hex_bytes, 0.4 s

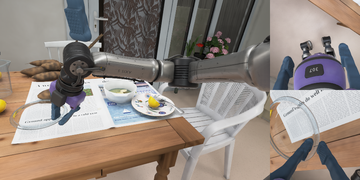R -201 325 432, -35 93 13, 87 38 -32, 11. L -93 37 185, 0 100 0, 41 0 91, 100. Camera 414, 4 44 90, 100 -9 0

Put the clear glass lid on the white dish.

AAB7D954B816808814FF6800800800800800800000
